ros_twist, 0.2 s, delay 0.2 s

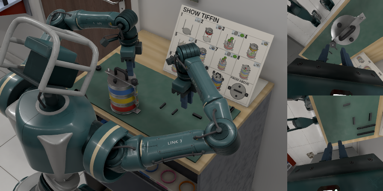R 390 -240 198, 0 0 -100, 100 -1 0, 20. L 394 10 227, 0 0 -100, 84 55 0, 37. Base. Camera -457 -809 1177, 55 49 -68, 63 -77 -6

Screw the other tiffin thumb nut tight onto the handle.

right_twist: {linear: {x: 0.000, y: 0.000, z: 0.000}, angular: {x: 0.00, y: 0.00, z: 0.00}}
right_gripper: {position: 0.020}
left_twist: {linear: {x: 0.009, y: 0.031, z: 0.003}, angular: {x: -0.01, y: 0.00, z: 0.50}}
left_gripper: {position: 0.037}
cmd_vel: {linear: {x: 0.000, y: 0.000}, angular: {z: 0.00}}
